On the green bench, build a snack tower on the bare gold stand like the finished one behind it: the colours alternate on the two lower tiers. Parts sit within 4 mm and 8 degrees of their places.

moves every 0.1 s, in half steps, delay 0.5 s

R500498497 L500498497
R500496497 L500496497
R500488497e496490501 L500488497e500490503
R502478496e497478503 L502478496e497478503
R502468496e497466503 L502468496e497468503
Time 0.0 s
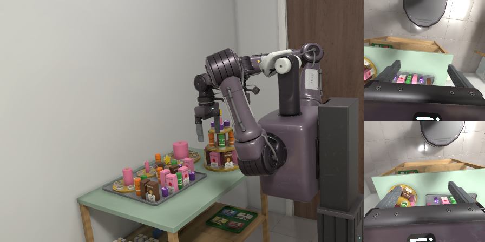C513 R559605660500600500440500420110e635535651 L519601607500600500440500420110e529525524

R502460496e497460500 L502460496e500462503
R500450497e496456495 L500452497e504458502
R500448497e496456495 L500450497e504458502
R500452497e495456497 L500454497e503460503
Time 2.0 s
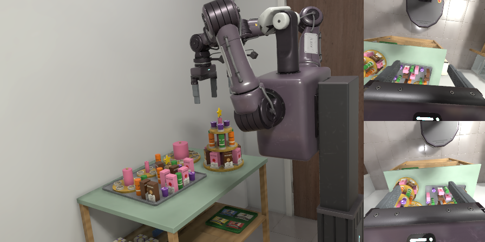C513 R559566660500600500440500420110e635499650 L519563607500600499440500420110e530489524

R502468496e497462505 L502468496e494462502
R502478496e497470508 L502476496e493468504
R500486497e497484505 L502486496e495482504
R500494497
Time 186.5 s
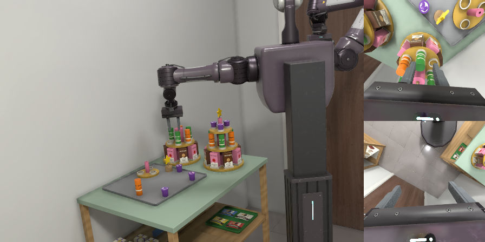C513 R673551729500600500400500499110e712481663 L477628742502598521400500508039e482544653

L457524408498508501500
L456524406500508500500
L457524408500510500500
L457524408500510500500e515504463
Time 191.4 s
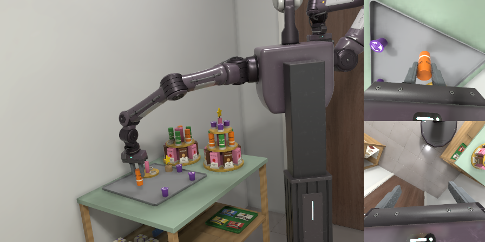C513 R672550729500600500400500499110e712482663 L437655665507598519407500538029e489549621

L536468596e484506546
L534468595
L537470595
L536468596
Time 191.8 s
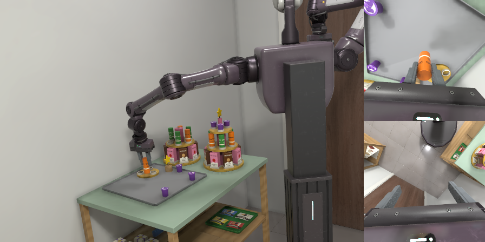C513 R672551729500600500400500499110e712482663 L445648689508598519407500538029e487549627

L536470596
L536472596
L536474596
L536476596
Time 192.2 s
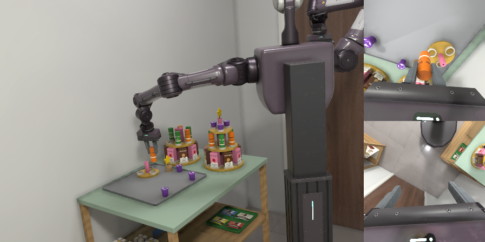C513 R672551729500600500400500499110e712482663 L452643708508598519407500538029e485549634

L536476596e506480590
L536476596e515476590
L534480587
L527482574
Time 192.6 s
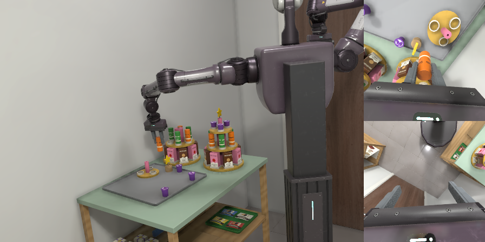C513 R672551729500600500400500499110e712482662 L461636733508598519407500538029e482546654

L521494551
L513506531
L508516512
L503520500
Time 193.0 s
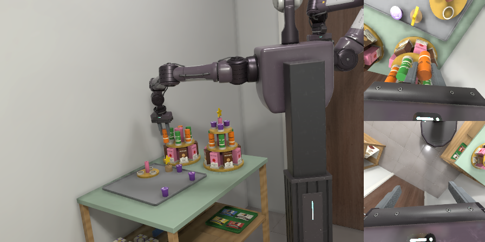C513 R673551729500600500400500499110e712482662 L468632754508598519407500538029e485542672

L500512497
hold
hold
hold
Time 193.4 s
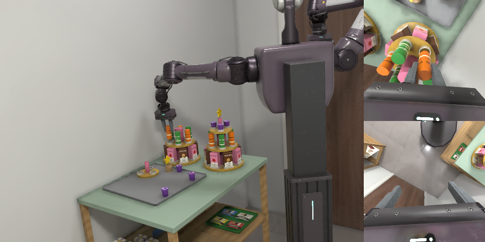C513 R673551729500600500400500499110e712482662 L471633762508598519407500538029e488542681

hold
L503498497
L503500497
L503504497
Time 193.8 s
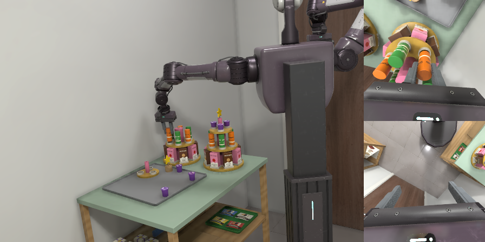C513 R672550729500600500400500499110e712482662 L471635762508598519407500538029e488542681

L504506499
L503506497
L503508497
L502508496
L502508499
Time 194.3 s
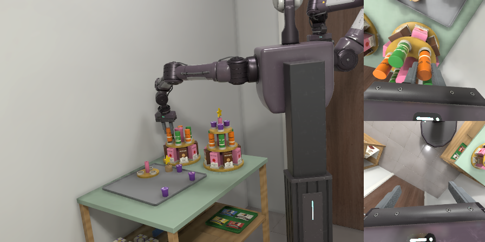C513 R672550729500600500400500499110e712482662 L471636762508598520407500538029e488543681

L502506499
L503504497
hold
hold
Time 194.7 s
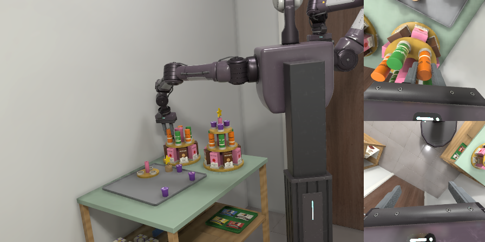C513 R673551729500600500400500499110e712482662 L471638762508598519407500538029e489543682

hold
hold
L503496497500500500510
hold
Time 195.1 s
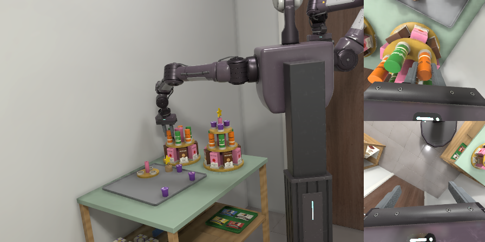C513 R672551729500600500400500499110e712482662 L471639763508598519407500538029e489544682

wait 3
L500498497
hold
L503498497
hold
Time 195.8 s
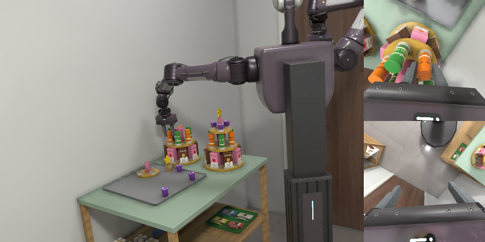C513 R672551729500600500400500499110e712482662 L471639763508598519407500538039e489544682

hold
hold
L502476496
L502454496
L502444499
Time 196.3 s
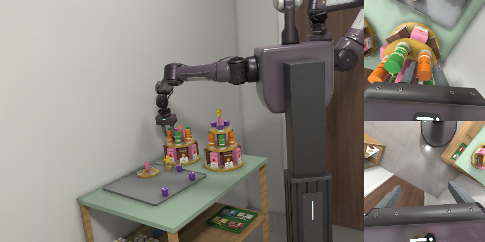C513 R672551729500600500400500499110e712482662 L471639763508598519407500538039e489544682

L502446496
L493460485498500501500
L479482470496500501507
L465512451493500504500
L455534436490500504500
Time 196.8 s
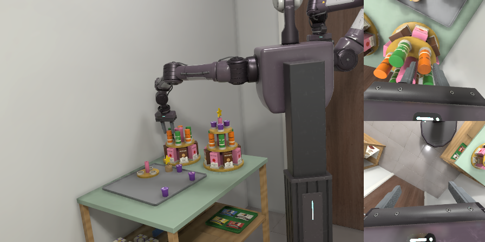C513 R672550729500600500400500499110e712482662 L471632762508598520407500538039e488542680

L448546428490500504500
L448548428493500504500e497506484
L450550427491500505500
L450548430491500505500
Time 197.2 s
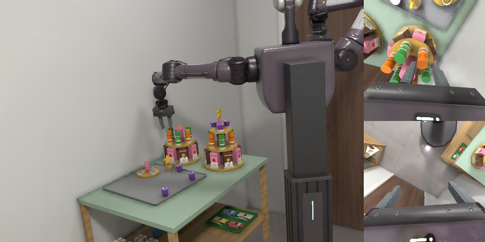C513 R673551729500600500400500499110e712482662 L467628756507598517407500538039e487541677

L450550427490498504500
L451550429490500504500
L455542439493500504500
L463534448495500504500
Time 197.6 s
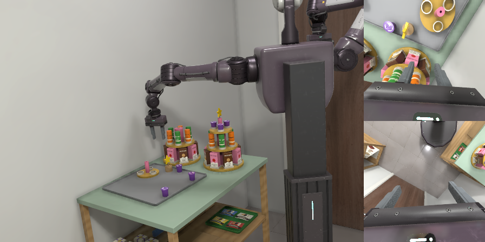C513 R672550729500600500400500499110e712482662 L456638743505599510407500538046e486542674

L476524463497500503500
L486512475497500503500
L495504488
hold
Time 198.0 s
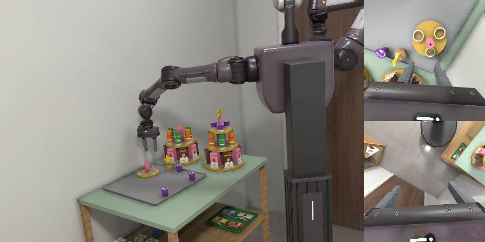C513 R673551729500600500400500499110e712482662 L445650728502600503407501538046e485546673

hold
hold
L503516497
L503536497
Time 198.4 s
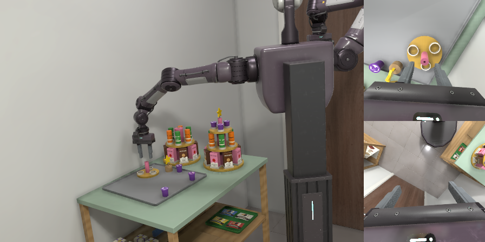C513 R672550729500600500400500499110e712482662 L439654721500600500407500538046e486548673

L503548500
L503550500
L502538499500500500500
L503524497500500500470
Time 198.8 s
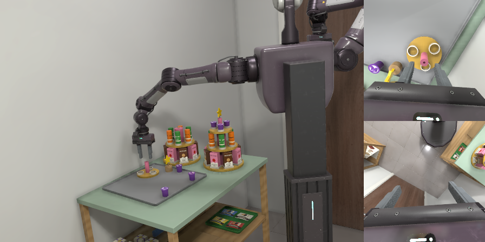C513 R673551729500600500400500499110e712482663 L439655721500600500407500538046e486548673

L503510497
L502502496
L502498499
hold
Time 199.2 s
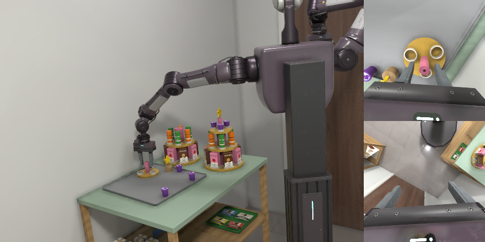C513 R672551729500600500400500499110e712482663 L439666721500600500407500538046e488553678

hold
hold
hold
L503496497500500500493
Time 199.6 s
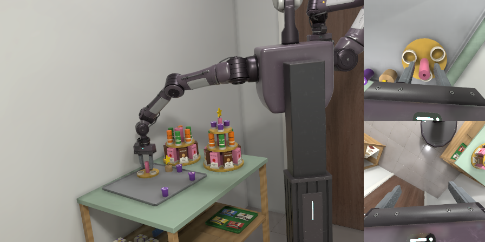C513 R673550729500600500400500499110e712482662 L439669721500600500407500538029e489556680

L503496497500500500504
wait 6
L503474497
L503456497
L502454496
L505466496
L503480497
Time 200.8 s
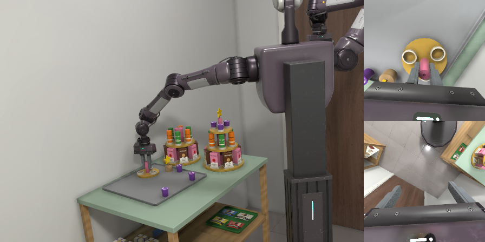C513 R672551729500600500400500499110e712482662 L439669721500600500407501538021e489556680

hold
hold
hold
L507476502500502500500
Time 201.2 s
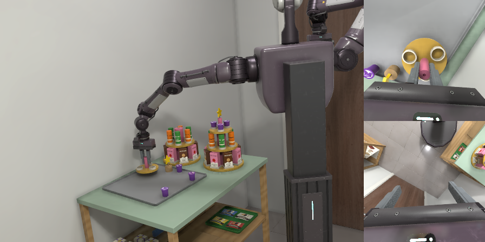C513 R673550729500600500400500499110e712482662 L439660721500600500407500538021e487551676

L515452508501506502500
L527432522501514502500
L537422534500522500500
L543416540499526498500
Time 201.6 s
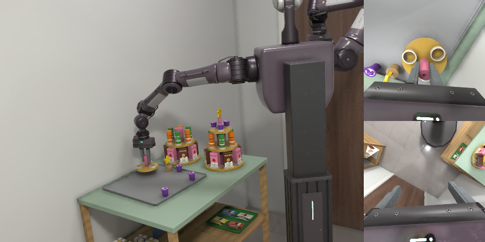C513 R672551729500600500400500499110e712482663 L439660721500600500407501538021e487551676

L547416542499526498500
L545418543500526500500
L545420543500528500500
L549422545500530500500
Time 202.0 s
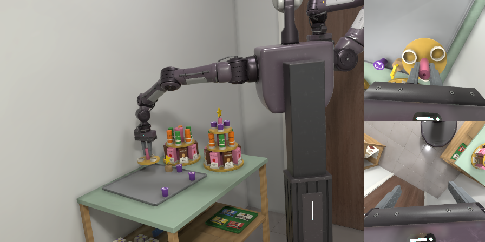C513 R672550729500600500400500499110e712482662 L443649725500600501411500545021e485547672

L553426549500532500500
L556440552500532500500e515472542
L559454555500534500500e519466547
L559468555500534500500
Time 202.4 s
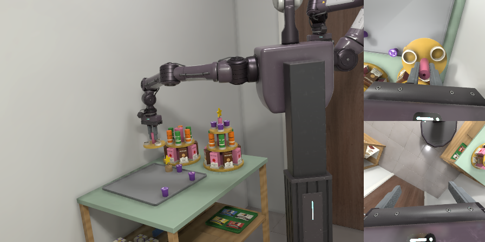C513 R673551729500600500400500499110e712482663 L452631735500600500422500562021e485542671

L559480555500534500500
L557486554500534500500
L557488554500534500500
L552490548500532500500
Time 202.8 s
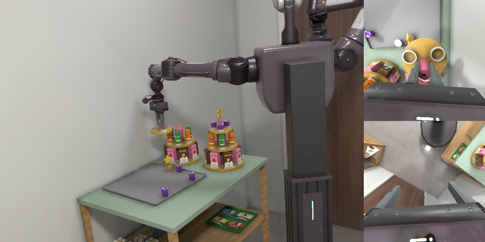C513 R673551729500600500400500499110e712482662 L465616748500600500442500582021e488535678

L545494540503526500500
L532508528503518500500
L519522515500512500500
L510526505
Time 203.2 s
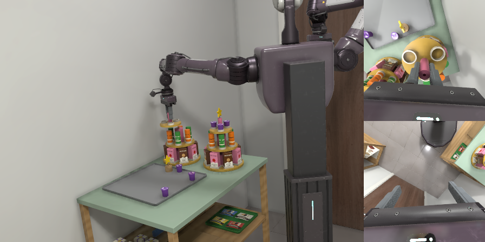C513 R672551729500600500400500499110e712482662 L476613759500600500462500593021e492533686

L504524499
L503512497
L502502496
hold
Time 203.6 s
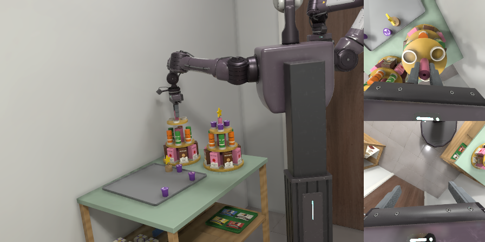C513 R673551729500600500400500499110e712482662 L485614767500600500480500598021e497532694

hold
hold
L502500499
L500502497
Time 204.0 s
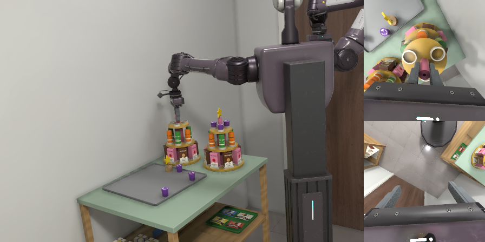C513 R672550729500600500400500499110e712482662 L485618768500600500481500598021e497534696

L502504496
L502506496
L503508497
L503508497
L503506497
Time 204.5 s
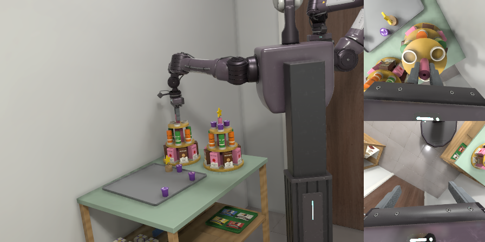C513 R673551729500600500400500499110e712482662 L485619768500600500481500598021e498534696

L503504497
L503502497
hold
hold
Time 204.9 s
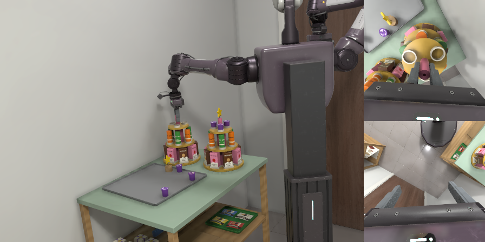C513 R672550729500600500400500499110e712482662 L485620768500600500481500598021e497534696

L503498497500500500515
hold
hold
hold
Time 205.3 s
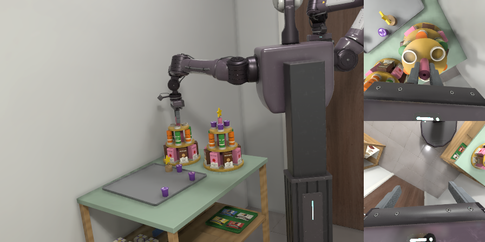C513 R672551729500600500400500499110e712482662 L485622768500600500481500598021e497535696

hold
hold
hold
hold
L502472496
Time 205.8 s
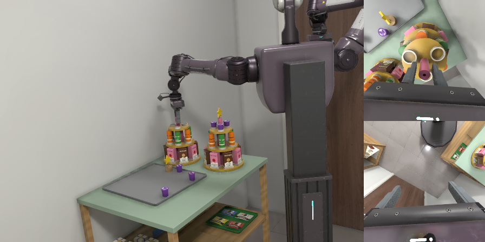C513 R673551729500600500400500499110e712482662 L485622768500600500481500598036e498535697

L502448496
L503432495e506472500
L505430488e505464496
L508448469500502500500e490468474
L509478450500504500514e476482454
L512512426500504500500
L515536410500506500500
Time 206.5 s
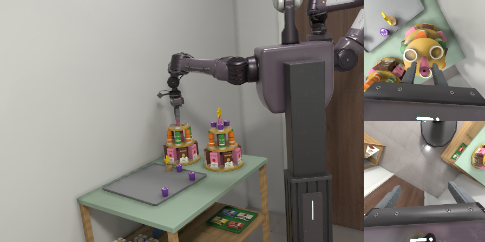C513 R672551729500600500400500499110e712482662 L485617768500600500481500598036e497533696

L515552407500506500500
L515560413500504500500
L517564416500504500500
L519564418499506498500
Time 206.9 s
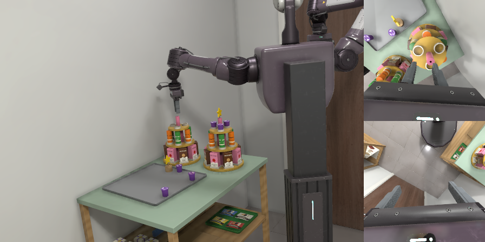C513 R673551729500600500400500499110e712482662 L486606762500600500482500598036e494527689

L519564418499506498500
L517566416500506500500
L513566414e498526433
L513564414500504500500e502512438
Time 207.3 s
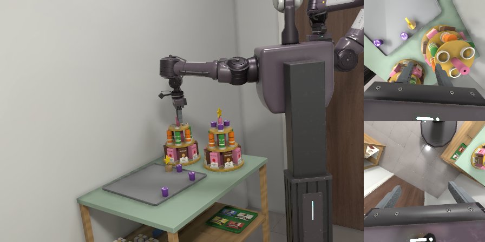C513 R672550729500600500400500499110e712482662 L488617742500600501486499599050e485536670

L514564416500506500500e505506442
L514564416500506500500
L514564419500504500500
L514564419500504500500
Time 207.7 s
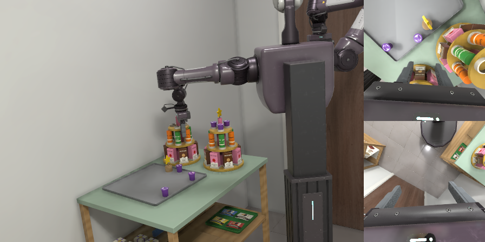C513 R673551729500600500400500499110e712482662 L492632725500600500490500600050e483546654

L515556426500504500500
L511546437500504500500e504482483
L509534455e499478498
L508520472501502502500e497484500
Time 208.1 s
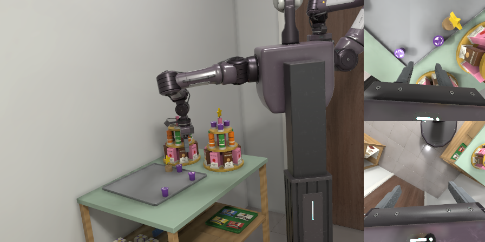C513 R673550729500600500400500499110e712482663 L495649704500600500494500600050e484548636

L504508486
hold
hold
hold
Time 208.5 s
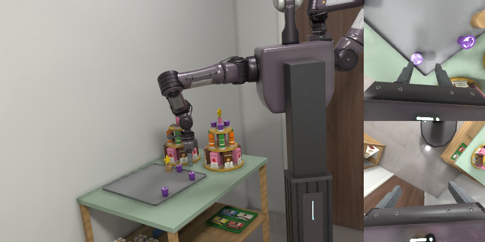C513 R672550729500600500400500499110e712482663 L497661689500600500497500600050e485545631

hold
hold
L500500500
hold
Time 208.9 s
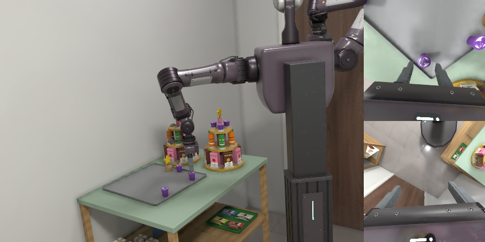C513 R673551729500600500400500499110e712482663 L497663687500600500498500600050e485544631

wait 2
L503512497
L502528496e490494538
L500536497e489492549
L502536499e491500545
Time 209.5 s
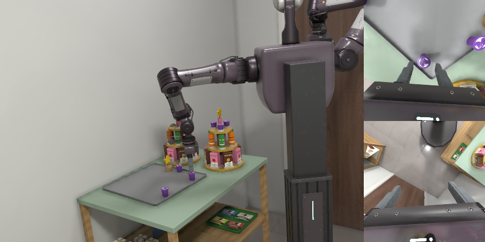C513 R672551729500600500400500499110e712482663 L497663687500600500498500600050e485544631

L500528500e495504534
L502518499500500500482e495504525
L503508497
L502502496
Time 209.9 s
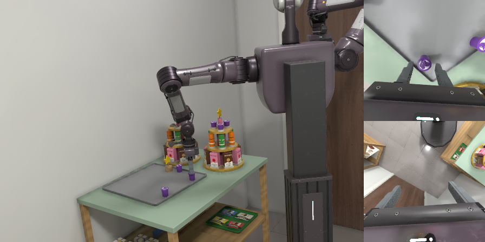C513 R673550729500600500400500499110e712482663 L497667686500600500498500600050e484544635

hold
hold
hold
hold
